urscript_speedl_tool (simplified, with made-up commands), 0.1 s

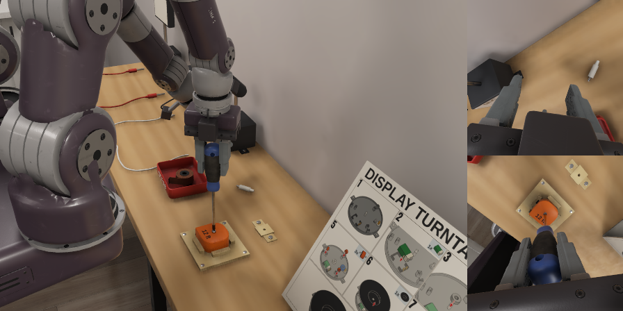R -31 530 831, 0 100 -1, 98 0 -20, 33. L -5 602 1100, 56 79 26, -17 42 -89, 62. Base. Camera 1589, 1 52 85, 100 -1 0

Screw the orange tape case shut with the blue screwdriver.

right: speedl(in_tool([-0.005, -0.005, 0.000, 0.00, -0.01, -2.23]), a=5)
right: rq_move(251)
left: speedl(in_tool([0.000, 0.000, 0.000, 0.00, 0.00, 0.00]), a=5)
left: rq_move(86)
set_base([0.000, 0.000, 0.00])
